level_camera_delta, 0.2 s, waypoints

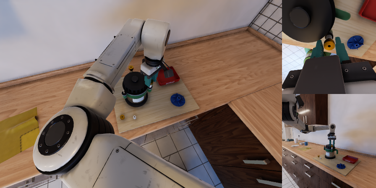R 47 405 319, 0 100 0, 71 0 71, 32. Base. Head -14 59. Camera 600, 0 86 52, 100 0 0

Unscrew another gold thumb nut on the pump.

R501499500500559500500 B500500500 E500500
